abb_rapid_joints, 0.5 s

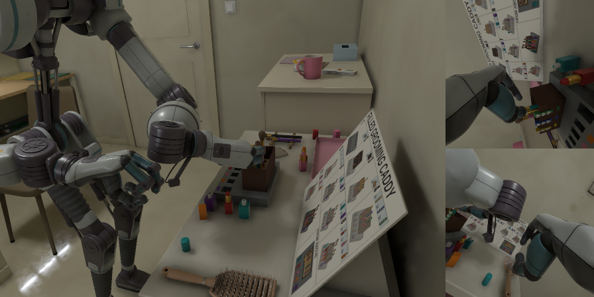R joints -16 57 -1 132 -36 -30 84, 529 -341 161, 67 6 -74, 74 7 67, 12, tips 24 36 133, 26 81 135, 9 54 93. L joints 56 -2 -67 83 -40 -111 12, 681 -75 147, 18 90 -40, -98 18 -4, 7, tips 21 -38 153, 24 -78 155, 9 -54 93. Torso joints 517. Base. Camera 864 -794 528, -31 84 -44, 95 31 -7
T_ROB_R: MoveAbsJ [-16.3,56.6,-1.1,131.9,-36.4,-29.5,84.3], vmax, fine, tool0;
T_ROB_R: g_MoveTo 11.7;
T_ROB_R: Set_thumb [24.4,35.6,132.8];
T_ROB_R: Set_index [26.1,81.1,135.1];
T_ROB_R: Set_middle [8.9,54.2,92.6];
T_ROB_L: MoveAbsJ [56.3,-2.4,-67.3,82.9,-40.4,-110.6,12.0], vmax, fine, tool0;
T_ROB_L: g_MoveTo 7.4;
T_ROB_L: Set_thumb [21.2,-38.1,153.0];
T_ROB_L: Set_index [23.6,-77.6,154.7];
T_ROB_L: Set_middle [8.7,-54.2,93.2];
Set_torso [516.8];
Set_base [0.0,0.0,0.0];

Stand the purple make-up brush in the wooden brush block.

T_ROB_R: MoveAbsJ [-16.3,56.6,-1.0,131.9,-36.4,-29.5,84.4], vmax, fine, tool0;
T_ROB_R: g_MoveTo 11.5;
T_ROB_R: Set_thumb [24.4,35.5,132.8];
T_ROB_R: Set_index [26.0,80.5,135.1];
T_ROB_R: Set_middle [8.9,54.1,92.7];
T_ROB_L: MoveAbsJ [57.6,-2.2,-68.5,82.8,-38.4,-111.7,13.1], vmax, fine, tool0;
T_ROB_L: g_MoveTo 7.7;
T_ROB_L: Set_thumb [21.3,-38.6,153.0];
T_ROB_L: Set_index [23.7,-77.4,154.7];
T_ROB_L: Set_middle [8.7,-54.9,93.0];
Set_base [0.1,0.2,0.0];
